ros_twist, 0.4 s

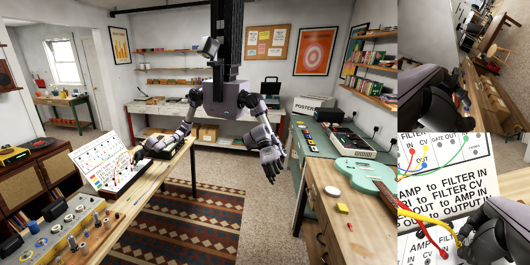R 488 -503 915, 66 5 -75, -18 -96 -23, 0, tips 10 39 123, 21 54 125, 5 45 63, -12 42 56, -28 40 51. L 487 497 1170, 12 50 -86, -93 -24 -27, 7, tips 15 -31 124, 22 -62 126, 5 -44 74, -11 -40 66, -27 -38 60. Base. Camera 1214 646 1678, -74 -55 -38, -58 81 -3

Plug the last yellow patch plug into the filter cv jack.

right_twist: {linear: {x: 0.004, y: 0.000, z: -0.003}, angular: {x: 0.00, y: -0.01, z: 0.00}}
right_gripper: {position: 0.000}
right_thumb: {thumb_x: 0.000, thumb_y: -0.028, thumb_z: 0.014}
right_index: {index_x: 0.002, index_y: 0.029, index_z: 0.017}
right_middle: {middle_x: 0.000, middle_y: 0.000, middle_z: 0.000}
right_ring: {ring_x: 0.000, ring_y: 0.002, ring_z: 0.000}
right_little: {little_x: 0.000, little_y: 0.000, little_z: 0.000}
left_twist: {linear: {x: 0.000, y: 0.000, z: 0.000}, angular: {x: 0.00, y: 0.00, z: 0.00}}
left_gripper: {position: 0.006}
left_thumb: {thumb_x: 0.000, thumb_y: 0.000, thumb_z: 0.000}
left_index: {index_x: 0.000, index_y: 0.000, index_z: 0.000}
left_middle: {middle_x: 0.000, middle_y: 0.000, middle_z: 0.000}
left_ring: {ring_x: 0.000, ring_y: 0.000, ring_z: 0.000}
left_little: {little_x: 0.000, little_y: 0.000, little_z: 0.000}
cmd_vel: {linear: {x: 0.000, y: 0.000}, angular: {z: 0.000}}
